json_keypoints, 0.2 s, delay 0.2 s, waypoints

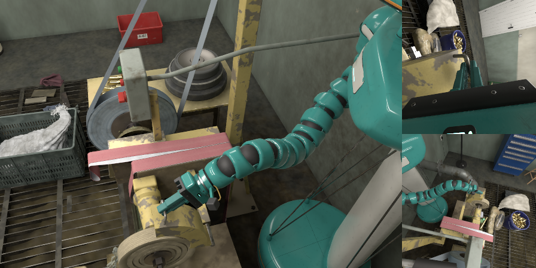R 470 572 944, 53 73 -43, 30 32 90, 8. Camera 159 936 1755, 33 -60 -73, -87 -50 2
{"arm": {"points": [406.2, 484.2, 996.0, 465.9, 567.2, 931.6, 474.2, 576.0, 956.7]}}

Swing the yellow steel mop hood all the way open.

{"arm": {"points": [335.3, 425.1, 1037.6, 399.4, 505.7, 975.2, 405.7, 512.1, 993.1]}}
